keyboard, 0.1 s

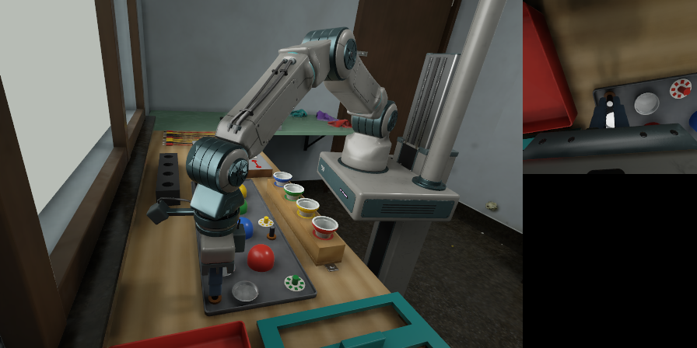R -51 367 367, 0 100 1, -20 -1 98, 11. Camera 408, 3 39 92, 100 -8 0

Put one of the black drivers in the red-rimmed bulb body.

> d6 r11 w4 x3
